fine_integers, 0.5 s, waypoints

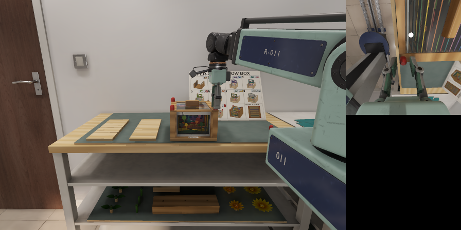R 194 -451 960, 0 0 -100, -3 -100 0, 32. Base. Camera 371 268 1108, -1 -97 -25, -100 1 -1
19421,-45108,95985,-31411,395,24,3187,0,0,0

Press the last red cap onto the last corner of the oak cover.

10684,-48541,98745,-31408,396,23,3185,-19,-2,1
